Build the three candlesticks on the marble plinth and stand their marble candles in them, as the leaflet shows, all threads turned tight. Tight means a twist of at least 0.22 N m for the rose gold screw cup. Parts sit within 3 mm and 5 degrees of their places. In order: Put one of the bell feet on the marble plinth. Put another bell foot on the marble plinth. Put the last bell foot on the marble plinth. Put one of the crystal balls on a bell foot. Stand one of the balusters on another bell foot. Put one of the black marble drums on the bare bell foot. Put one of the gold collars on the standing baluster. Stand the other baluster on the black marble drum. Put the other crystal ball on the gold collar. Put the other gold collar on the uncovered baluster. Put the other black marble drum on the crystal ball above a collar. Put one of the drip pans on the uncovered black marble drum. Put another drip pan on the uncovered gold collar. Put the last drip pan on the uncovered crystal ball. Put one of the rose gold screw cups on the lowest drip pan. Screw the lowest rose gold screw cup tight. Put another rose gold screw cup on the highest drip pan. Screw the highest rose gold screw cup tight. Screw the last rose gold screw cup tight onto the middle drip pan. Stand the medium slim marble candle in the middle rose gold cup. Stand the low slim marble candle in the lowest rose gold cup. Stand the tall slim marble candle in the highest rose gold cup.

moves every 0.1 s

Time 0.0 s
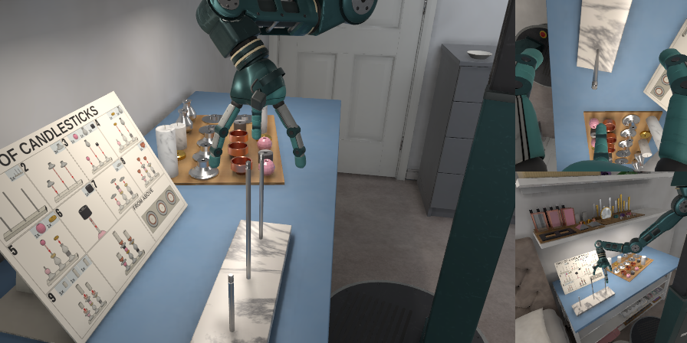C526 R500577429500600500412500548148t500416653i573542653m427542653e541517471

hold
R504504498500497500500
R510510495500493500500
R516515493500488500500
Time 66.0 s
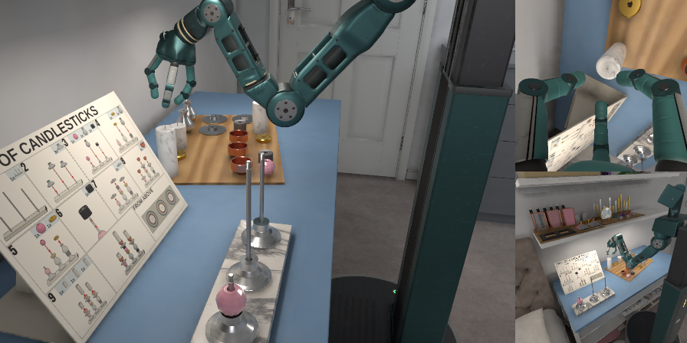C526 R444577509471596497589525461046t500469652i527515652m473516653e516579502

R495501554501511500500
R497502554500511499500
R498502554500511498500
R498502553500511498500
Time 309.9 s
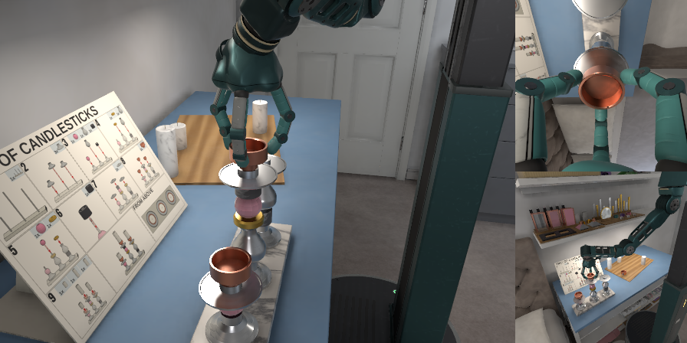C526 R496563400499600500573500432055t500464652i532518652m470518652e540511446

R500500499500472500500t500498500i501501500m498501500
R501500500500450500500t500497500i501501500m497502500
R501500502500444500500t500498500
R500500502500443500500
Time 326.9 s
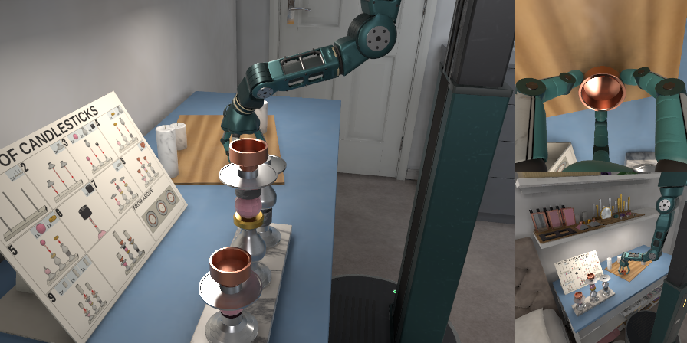C526 R489621508500600500572500431052t500467652i531518652m470517652e563539502

R501474494500496500500
R502465485500492500500
R504460475500487500500t500511497m514492495
R505461468500483500500
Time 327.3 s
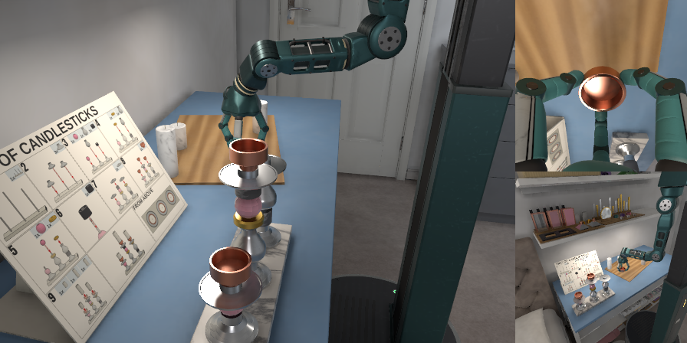C526 R490606501499600500581501442052t500467652i531518652m471517652e568539502

R505464465499481500500
R505467464499481499500
R505467463500482499500
R506467462500482500500
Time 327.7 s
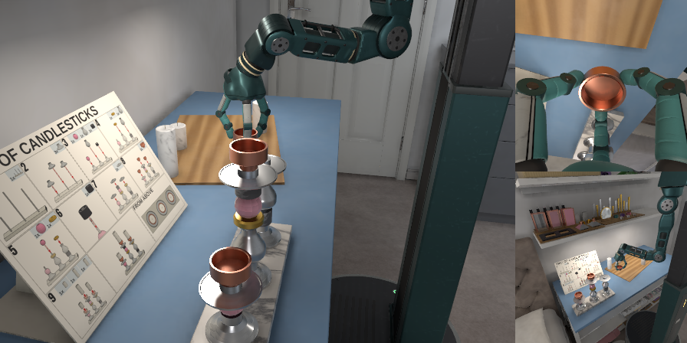C526 R493591485500600501594500466052t500467652i531518652m471517652e571539503

R507466460499482500500
R507466460499482499500
R506466460500483499500
R506466460500483500500
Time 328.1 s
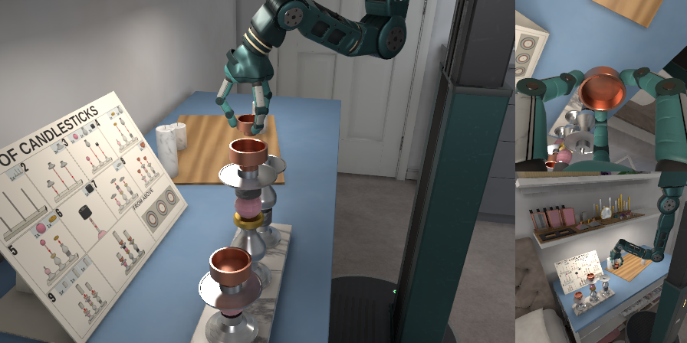C526 R496577468500600501600500491052t500467652i531518652m471517652e567539501

R506466459499483500500
R506469458499482499500
R506473458499482499500
R507479456500482499500
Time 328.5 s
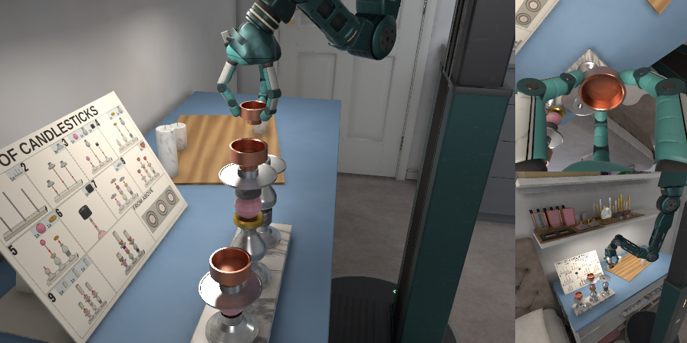C526 R498565451500600500599500517052t500467652i531518652m471517652e560538494

R507487455500482500500
R507497455499482500500
R507505457499484500500
R506512468499488499500
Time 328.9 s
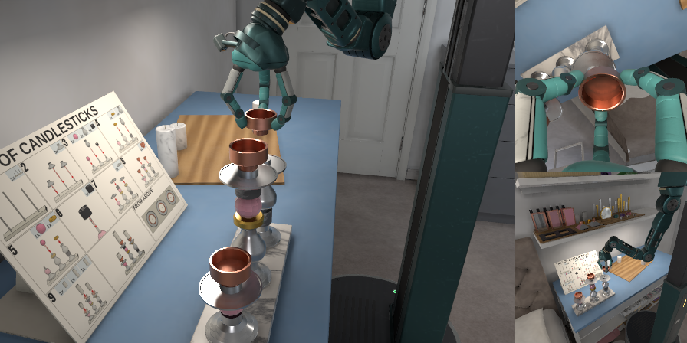C526 R501564432500600500591500541052t500467652i531518652m471517652e556536486

R503516481500493500500
R501512492
R500504498499499500500
hold
